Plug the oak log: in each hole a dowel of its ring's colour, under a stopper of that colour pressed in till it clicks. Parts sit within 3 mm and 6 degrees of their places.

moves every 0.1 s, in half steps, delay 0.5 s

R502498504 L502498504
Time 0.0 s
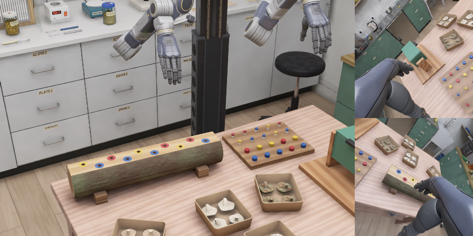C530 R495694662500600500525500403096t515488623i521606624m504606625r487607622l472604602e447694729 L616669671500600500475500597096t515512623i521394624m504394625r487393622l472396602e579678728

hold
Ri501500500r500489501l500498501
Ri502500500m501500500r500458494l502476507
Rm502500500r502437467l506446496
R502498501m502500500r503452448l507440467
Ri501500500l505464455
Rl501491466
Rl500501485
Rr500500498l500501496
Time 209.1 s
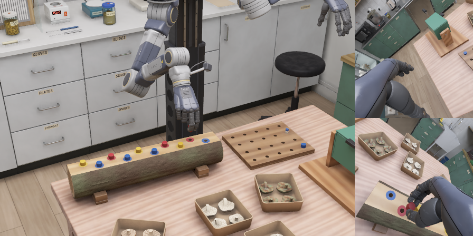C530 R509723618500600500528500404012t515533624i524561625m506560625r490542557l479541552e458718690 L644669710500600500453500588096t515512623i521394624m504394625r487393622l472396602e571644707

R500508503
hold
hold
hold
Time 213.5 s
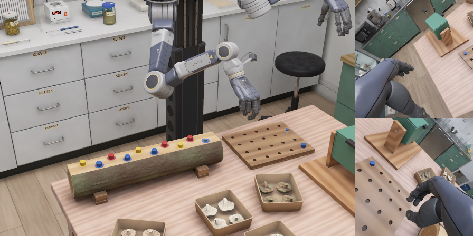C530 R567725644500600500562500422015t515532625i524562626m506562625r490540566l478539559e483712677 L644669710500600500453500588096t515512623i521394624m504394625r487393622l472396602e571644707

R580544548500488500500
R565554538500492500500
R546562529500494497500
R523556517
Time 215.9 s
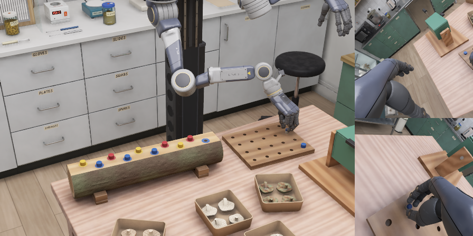C530 R603753665500600500579500439006t515536625i524557626m506558626r490540566l478539559e504713683 L645669710500600500453500588096t515512623i521394624m504394625r487393622l472396602e571644707

R497496500i499495498r500500497
R499486502m500497498r500500497l500500498
R499470502r500500497l500500498
R499448502
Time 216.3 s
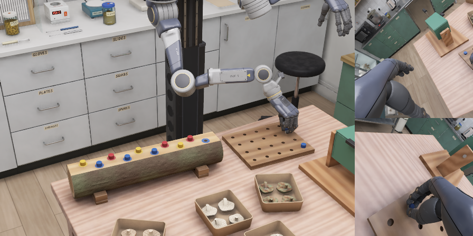C530 R603754665500600500579500439003t515537624i524556626m506556625r490540565l479539558e504713683 L645669710500600500453500588096t515512623i521394624m504394625r488393622l472396602e571644707

R494430498m500497499r500501498l500501498
R481416492500502500500e502474473
R465412483500506500500e491474471
R448422471500508500500r500501499l500501499
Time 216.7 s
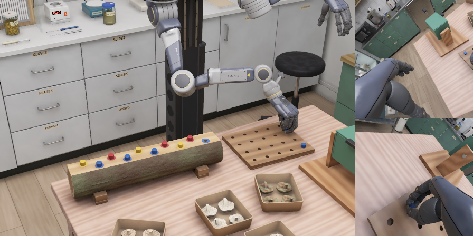C530 R603752665500600500579500439003t515538624i524555626m506556625r490540561l479539555e504713682 L645669710500600500453500588096t515512623i521394624m504394625r488393622l472396602e571644707

R435434462502512501500
R423448458502516501500
R417460452499518502500
R415470451499520502500e450500491
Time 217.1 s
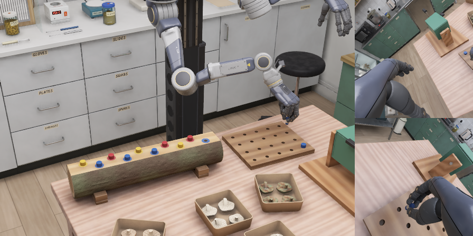C530 R601736664500600500578499438003t515538624i524555626m506556625r490541559l479540553e504708677 L645669710500600500453500588096t515512623i521394624m504394625r487393622l472396602e571644707

R415476451500522500500e450500494
R414480450500522500500
R411486450502522501500
R411490450502522501500
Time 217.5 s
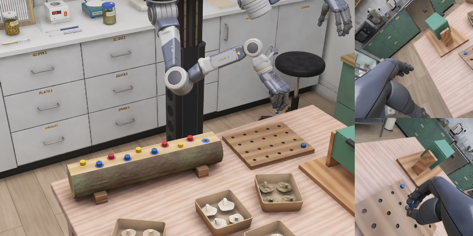C530 R586723655500600500572500430003t515538624i524555626m506556625r490542558l478541552e495708675 L645669710500600500453500588096t515512623i521394624m504394625r487393622l472396602e571644707

R414492450499522502500
R414494450499520502500e455504506
R414496450500518500500e452502506
R412496449500516500500
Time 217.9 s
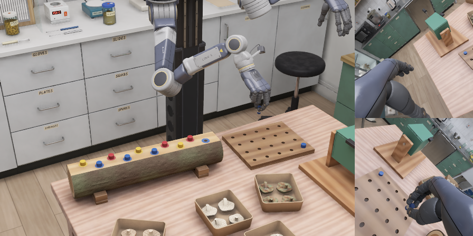C530 R566718643501600500559500419003t515538624i524555626m506556625r490542558l478541552e484709675 L645669710500600500453500588096t515512623i521394624m504394625r487393622l472396602e571644707

R414498450499514502500
R420498455499510502500
R430498461500506500500
R448500471
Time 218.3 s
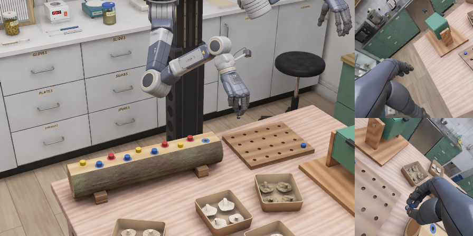C530 R547717632500600500545500411003t515538624i524555626m506556625r490542558l478541552e473711677 L645669710500600500453500588096t515512623i521394624m504394625r487393622l472396602e571644707

R466500481e480494502
R482500493
R494502500
hold
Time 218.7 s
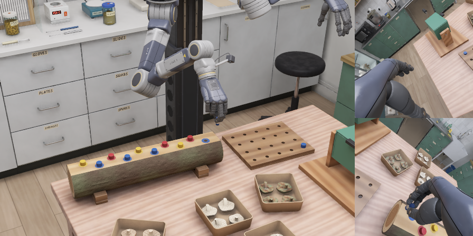C530 R528716621500600500537500407003t515538624i524555626m506556625r490542558l478541552e465712680 L644669710500600500453500588096t515512623i521394624m504394625r487393622l472396602e571644707

R503500503
hold
hold
hold
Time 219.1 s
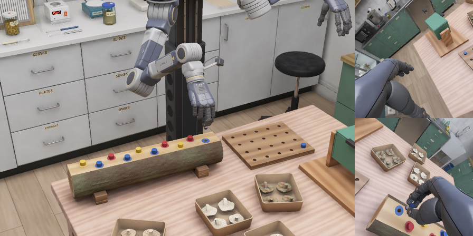C530 R522717617500600500536500407003t515538624i524555626m506556625r490542558l478541552e462711681 L644669710500600500453500588096t515512623i521394624m504394625r487393622l472396602e571644707

hold
hold
hold
R502498504
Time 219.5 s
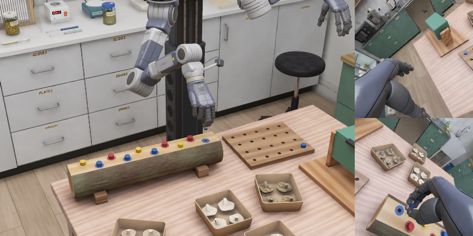C530 R522717617500600500536500407003t515538624i524555626m506556625r490542558l478541552e463711681 L644669710500600500453500588096t515512623i521394624m504394625r488393622l472396602e571644707

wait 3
R499518502
R500536500
R500540500
R500534503
R500526503
R500520503t502507498r499501499
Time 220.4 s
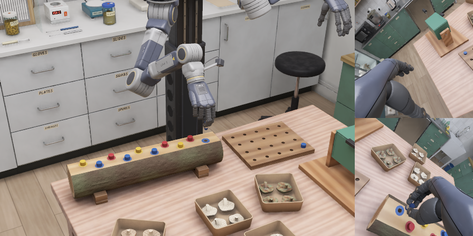C530 R522718617500600500536500407003t515538624i524555626m506556625r490542558l478541552e463712682 L644669710500600500453500588096t515512623i521394624m504394625r487393622l472396602e571644707

R500516503
R500512503
R500506503
hold
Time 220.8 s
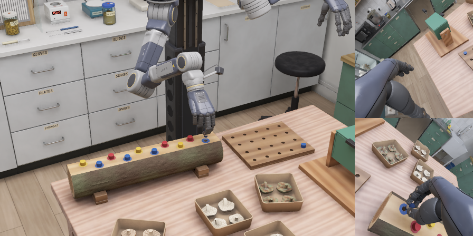C530 R522726617500600500536500407003t515538624i524555626m506556625r490542558l478541552e463716686 L644669710500600500453500588096t515512623i521394624m504394625r487393622l472396602e571644707

hold
hold
R500504503
R500510503t501505498i499497499m500498499
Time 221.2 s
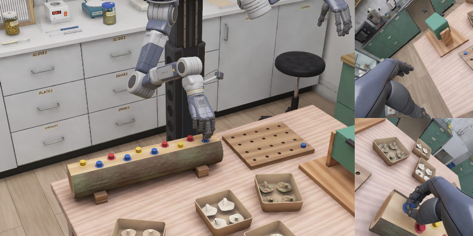C530 R522730617500600500536500407003t515537624i524555626m506556625r490542557l478541552e463717688 L644669710500600500453500588096t515512623i521394624m504394625r487393622l472396602e571644707

R500510503t500502500i500499500m500499500
Rt500499500i500501500m500501500
R500498503t500498500i500502500m500502500
R500492503t500497500i500503500m500504500
R503476503t500496500i500504500m500504500
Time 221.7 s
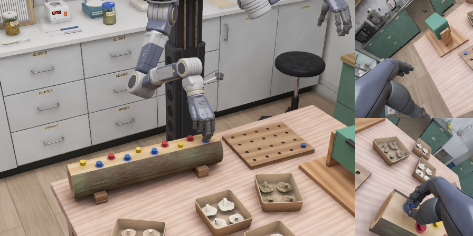C530 R522731617500600500536500407003t515537624i524555626m506556625r490542557l478541552e463718688 L644669710500600500453500588096t515512623i521394624m504394625r487393622l472396602e571644707

R512462505i500504500m500503500r500500501l500500501
R539462513t500494500i499507500m500505500r500500503l500499504
R570468520500498500500r500500504l500499503e528474461
R590480524500494500500r500500504l500500503e538474462
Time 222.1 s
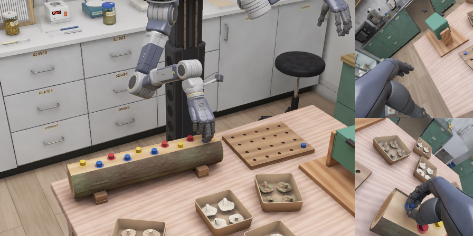C530 R522731617500600500536500407007t515535624i525558626m506558625r490542557l478541552e463718688 L644669710500600500453500588096t515512623i521394624m504394625r488393622l472396602e571644707

R600492528500490500500r500498504l500500502e547480467
R603498530500486500500m500501500r500498504
R602500529500484500500r500499503l501500501
R602500529500482500500l501500501
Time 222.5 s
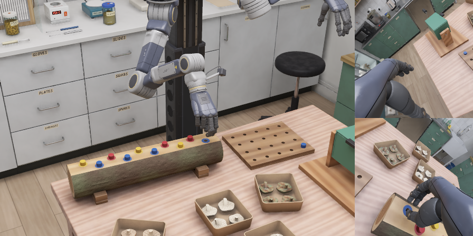C530 R528725618500600500536500407019t515530625i524564626m506564625r490542559l478541555e467714682 L644669710500600500453500588096t515512623i521394624m504394625r487393622l472396602e571644707

R602502529498480499500
R602504529498480499500l500499501e557476483
R600508528498480499500e557474486
R600512528498480499500e560476491
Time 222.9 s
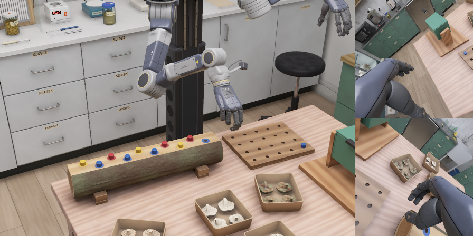C530 R551723624500600500544500410023t515528625i524566626m506566625r490540565l478540557e478710675 L645669710500600500453500588096t515512623i521394624m504394625r487393622l472396602e571644707

R599516529500480500500l501500501
R597520528500480500500
R596526527500482497500
R591536526500486497500
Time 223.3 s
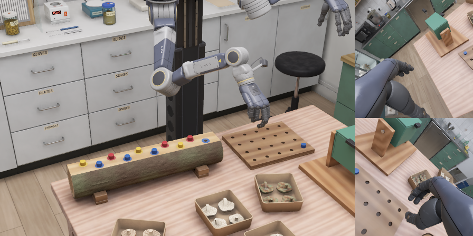C530 R573724629499600500557500418023t515528625i524566626m506566625r490540566l478540558e491704672 L645669710500600500453500588096t515512623i521394624m504394625r487393622l472396602e571644707

R584548525498490499500l500499500
R567558518498492499500
R545564512
R520556507
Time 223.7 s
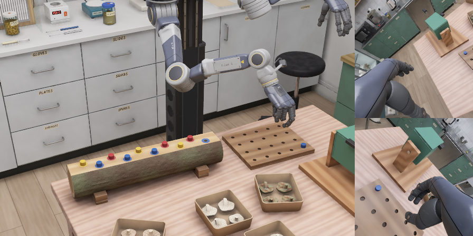C530 R596729635499600500569501428023t515528625i524566626m506566625r490541566l479540559e506700672 L645669710500600500453500588096t515512623i521394624m504394625r487393622l472396602e571644707

R505540504
R497520500
R497506500
hold
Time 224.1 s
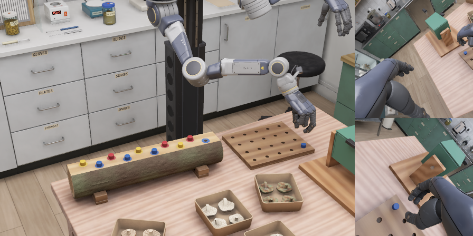C530 R613740640499600500575501433023t515528625i524566626m506566625r490540566l479539559e518698677 L645669710500600500453500588096t515512623i521394624m504394625r487393622l472396602e571644707

hold
hold
hold
R494498500500498500500
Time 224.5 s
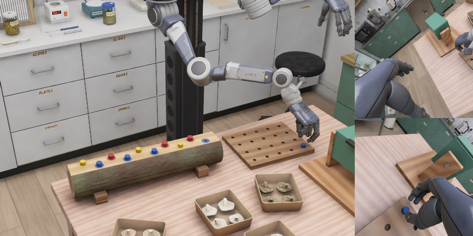C530 R615748640500600500574500433023t515528625i524566626m506566625r490540566l478539559e519699679 L645669710500600500453500588096t515512623i521394624m504394625r487393622l472396602e571644707

hold
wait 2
R497516500e501498498
R497532500t500505500i500494499m500496500
R497532500i500493499m500495500
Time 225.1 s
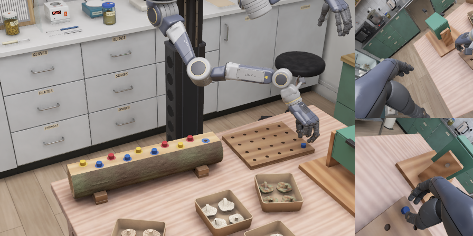C530 R615748640500600500575500434023t515528625i524566626m506566625r490540566l478539559e519700679 L645669710500600500453500588096t515512623i521394624m504394625r487393622l472396602e571644707

R497524503t500505500i500494500m500495500
R496514502t500505500i500496500m500495500
Rt500500499i500499500m500495500
Rt501504498i499498499m500499499
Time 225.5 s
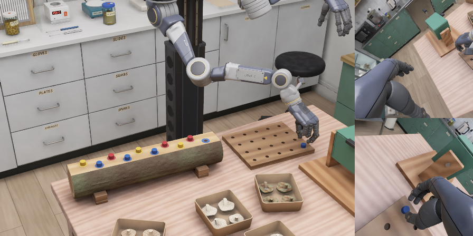C530 R615750640500600500575500434023t515528625i524566626m506566625r490540566l478539559e519700679 L645669710500600500453500588096t515512623i521394624m504394625r487393622l472396602e571644707

Rt501509497i499497498m500498498r500500497l501501498
Rt501508498i499498499m500499499
R497498503r500500497l501500497
R499488502r500500497l500500498
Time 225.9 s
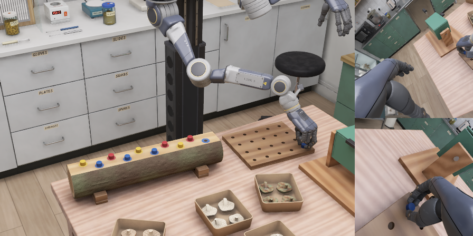C530 R615755640500600500575500434012t515532625i524559626m506560626r490540566l478539559e519701680 L645669710500600500453500588096t515512623i521394624m504394625r487393622l472396602e571644707

R499472502i500496499l500500498
R499446502t500506499m500497499r500500497l500500498
R492428501l501501498
R477414496500502500500t500507498r500501498
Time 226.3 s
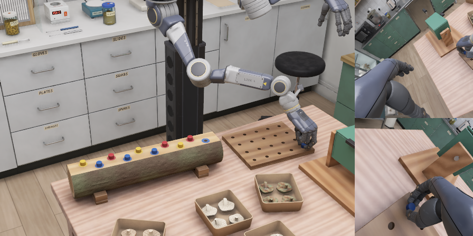C530 R615755640500600500575500434012t515533624i523560625m507560625r490540563l479540557e519701680 L645669710500600500453500588096t515512623i521394624m504394625r487393622l472396602e571644707

R460412492500504500500e472484474
R439422485500508500500r500501498l500501499e458490472
R423436482500510500500e450500475
R412450480502514501500e445510482
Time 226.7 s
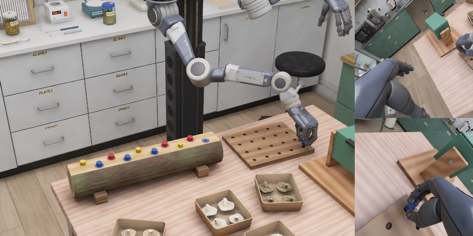C530 R615747640500600500575500434012t515533624i524559625m507560625r490540560l479540555e518699677 L645669710500600500453500588096t515512623i521394624m504394625r487393622l472396602e571644708

R406462477502516501500e442512487
R403472478502518501500e438514492
R402478476500520500500
R402484476500520500500
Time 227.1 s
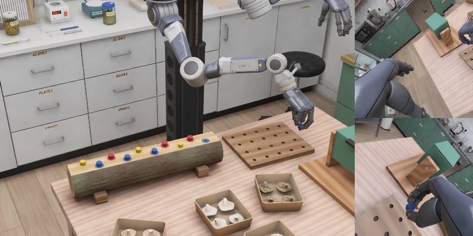C530 R604729637500600499572499430012t515533624i524559625m507560625r490541558l479541553e509698672 L645669710500600500453500588096t515512623i521394624m504394625r487393622l472396602e571644707

R402486476502520501500
R400490475502520501500
R400492475500518500500e443514509
R402494476499518502500e444512510
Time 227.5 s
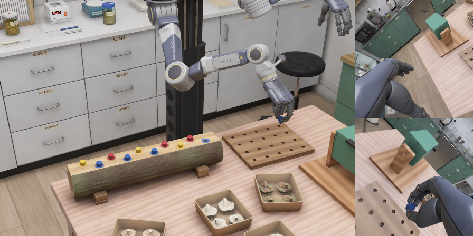C530 R584721632500600500562499422012t515533624i524559625m507560625r490541558l479541553e495702670 L645669710500600500453500588096t515512623i521394624m504394625r487393622l472396602e571644707

R400496478500516503500e447514515
R400498475502514501500e449514519
R402500476502512501500e451514521
R410500478500508500500e456512520
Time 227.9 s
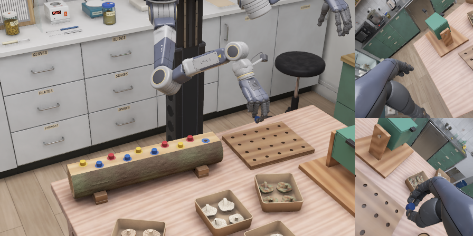C530 R562718626501600500550500413012t515533624i524559625m507560625r490541558l479541553e482706672 L645669710500600500453500588096t515512623i521394624m504394625r487393622l472396602e571644707

R422498480500504500500m499496498r500501499l500500499e463508518
R441498486e473504513
R461498493
R483500498499502502500
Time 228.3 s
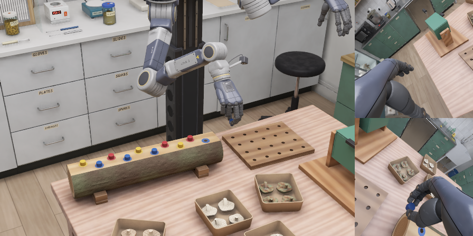C530 R539718620500600500539500408012t515533624i524559625m507561625r490541558l479541553e470710677 L644669710500600500453500588096t515512623i521394624m504394625r487393622l472396602e571644707

R497502500
hold
R500500503
hold
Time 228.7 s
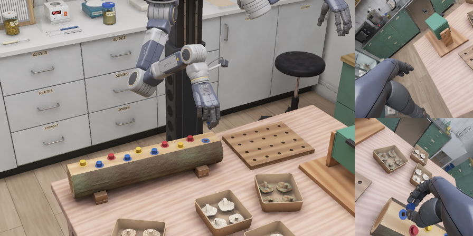C530 R524718616500600500536500407011t515533624i524559625m506560625r490542557l478541552e463711681 L644669710500600500453500588096t515512623i521394624m504394625r487393622l472396602e571644707

hold
hold
hold
hold
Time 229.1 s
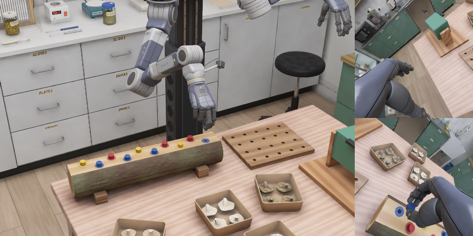C530 R523718616500600500536500407011t515533624i524559625m506560625r490542557l478541552e463712681 L644669710500600500453500588096t515512623i521394624m504394625r488393622l472396602e571644707

R502500504
R503500505
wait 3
R499516502
R497534500
R499538502
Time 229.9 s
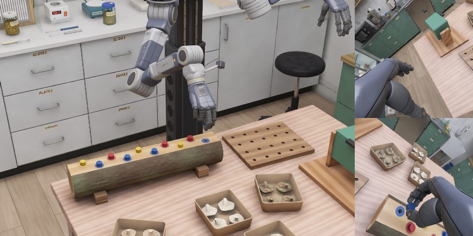C530 R523719616500600500535500407011t515533624i524559625m506560625r490542557l478541552e463712681 L644669710500600500453500588096t515512623i521394624m504394625r487393622l472396602e571644707

R499534502
R500528503
R500522503
R500518503
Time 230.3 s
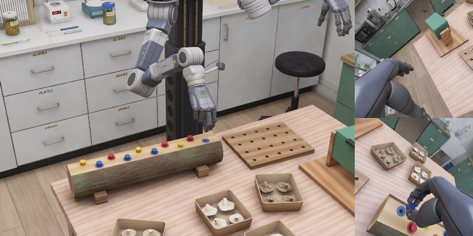C530 R523722616500600500535500407011t515533624i524559625m506560625r490542557l478541552e463714683 L644669710500600500453500588096t515512623i521394624m504394625r487393622l472396602e571644707

R500516503
hold
hold
hold
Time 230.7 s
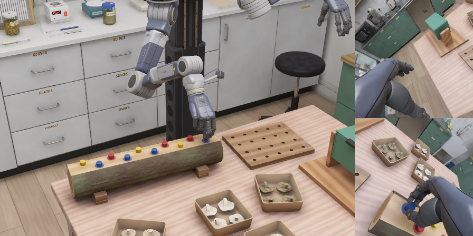C530 R523729616500600500536500407011t515533624i524559625m506560625r490542557l478541552e464717687 L644669710500600500453500588096t515512623i521394624m504394625r487393622l472396602e571644707

Rt500505499i499497499m500498499
R500496503t500502500i500499500m500499500
R500494503t500499500i500501500m500501500
R500492503t500498500i500502500m500502500
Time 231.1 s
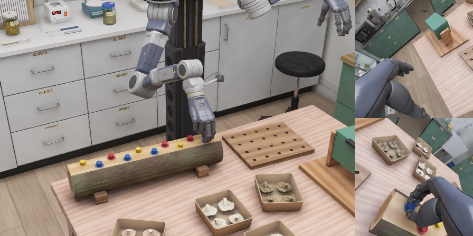C530 R523731616500600500536500407011t515533624i524559625m506560625r490542557l478541552e464718688 L644669710500600500453500588096t515512623i521394624m504394625r487393622l472396602e571644707

R500488500t500497500i500504500m500503500
R501484498t500497500m500503500
R504484493i500504500m500503500r500499502l500499502
R506486487r500497503l500500503
R509492484r500499506l500499503e501482480
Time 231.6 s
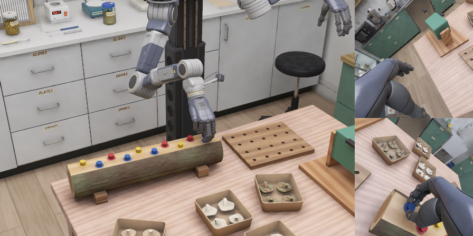C530 R523731616500600500535500407015t515531624i524560625m506561625r490542557l478541552e464718688 L644669710500600500453500588096t515512623i521394624m504394625r487393622l472396602e571644707

R507500482m500501500r500500505l501498503
R503510490r500499503l501498503
R501514498r500500502l501499504
R500518503r500500502
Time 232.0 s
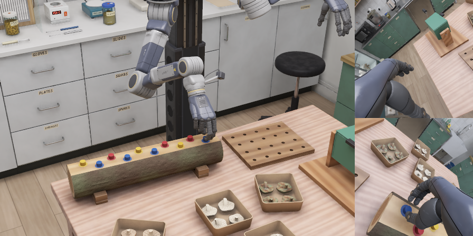C530 R523728614500600500536500407021t515528624i524565625m506565625r490541559l478541553e464715685 L644669710500600500453500588096t515512623i521394624m504394625r487393622l472396602e571644707

R500526503
R500532500
R500540500
Rt501499501
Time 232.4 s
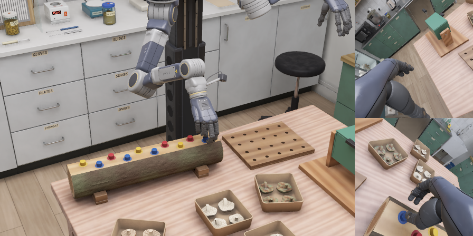C530 R524728611500600500536500407022t515528624i524565625m506566625r490540564l479539558e464714683 L644669710500600500453500588096t515512623i521394624m504394625r487393622l472396602e571644707

hold
R498540499t502498501
hold
R499538502t503498502
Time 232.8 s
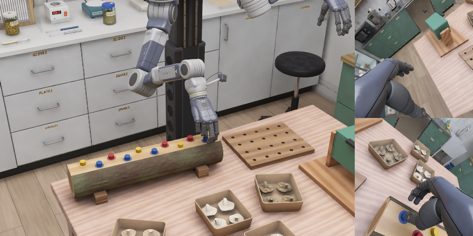C530 R525729611500600499536499407022t514529624i524565625m506566625r490540565l479539559e465714683 L644669711500600500453500588096t515512623i521394624m504394625r487393622l472396602e571644707

R499522502
R499498502t503492502i500506500m500506500
R499462504t503483501i500511500m500511500r500500501
R495422515t502484500e492472472
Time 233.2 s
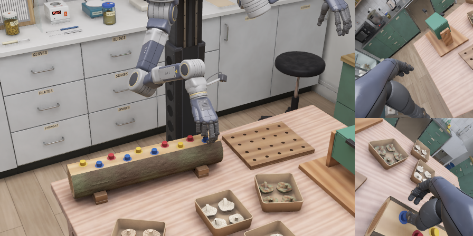C530 R525729611500600500536500407022t514528623i524565625m506566625r490540565l479539559e465714683 L644669711500600500453500588096t515512623i521394624m504394625r487393622l472396602e571644707

R487404534t499494499
R481408550t498501499
R481422552t498503500
R484438547
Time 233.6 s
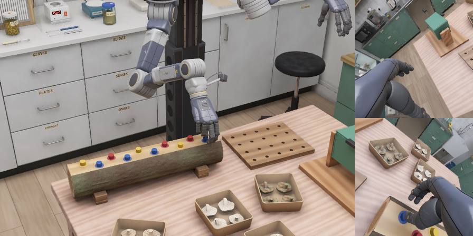C530 R525726611499600501536501407035t517521625i524571625m506572625r490540566l479539559e465713681 L645669709500600501453499588096t515512623i521394624m504394625r487393622l472396602e571644707

R487456536
R492470525
R495484515
hold
